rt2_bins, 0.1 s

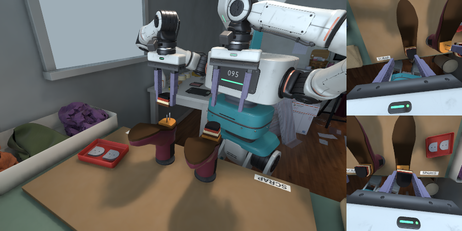R 404 -105 286, 0 0 -100, 24 -97 0, 54. L 321 100 315, 0 0 -100, 35 -94 -1, 73. Base. Camera 790 378 522, -60 -68 -43, -76 65 3

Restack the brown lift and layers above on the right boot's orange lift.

0 126 129 124 128 128 134 178 128 128 128 128 128 128 110 128 128 128
